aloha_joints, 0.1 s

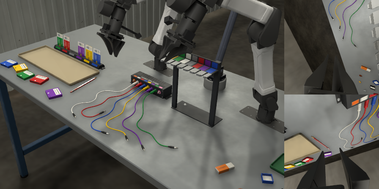R joints -16 -21 120 53 78 -8, 310 -344 141, 51 6 -86, 6 99 11, 40. L joints 26 14 53 80 99 85, 425 99 306, 56 -11 -82, -71 45 -54, 17. Camera 1131 826 769, -55 -66 -51, -76 65 -1
[0.459, 0.238, 0.917, 1.401, 1.720, 1.482, 0.23, -0.287, -0.375, 2.091, 0.925, 1.366, -0.145, 0.53]

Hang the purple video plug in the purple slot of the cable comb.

[0.594, 0.337, 0.774, 1.433, 1.804, 1.469, 0.23, -0.287, -0.375, 2.091, 0.926, 1.366, -0.145, 0.53]
